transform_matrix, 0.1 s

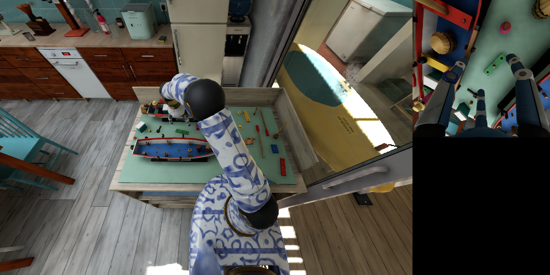R 555 301 969, 24 -4 -97, -96 12 -25, 90, tips 0 -38 157, 51 31 154, -52 30 154. Base. Head 0 57. Camera 10 151 1594, 55 0 -84, 0 -100 0
matrix: -0.121 -0.962 0.245 0.555 -0.993 0.115 -0.036 0.301 0.006 -0.247 -0.969 0.969; gripper: 0.090; thumb: 0.000 -0.038 0.157; index: 0.051 0.031 0.154; middle: -0.052 0.030 0.154
base: 0.000 0.000 0.000
head: -0.003 0.993

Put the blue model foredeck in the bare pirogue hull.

gripper: 0.142; thumb: 0.000 -0.082 0.146; index: 0.071 0.041 0.146; middle: -0.070 0.041 0.147
